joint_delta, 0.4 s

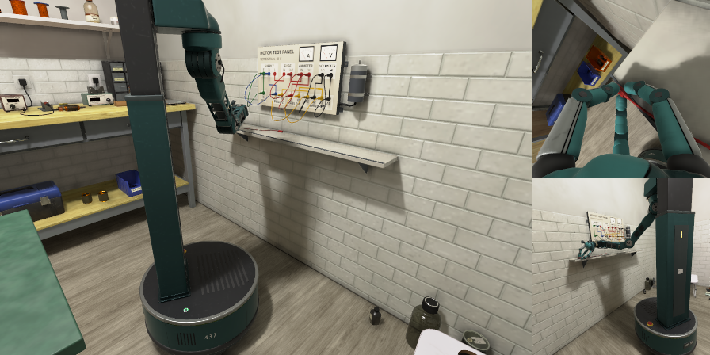R joints -61 36 67 80 -57 93, 233 636 818, -22 73 -65, 44 -52 -73, 11, tips 0 -12 153, 12 7 154, -13 7 154. Torso joints 518. Base. Camera -40 -1054 1133, 30 88 -37, 95 -32 1

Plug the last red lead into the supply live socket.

R500500500500500500489t500507496i489494492m512493492
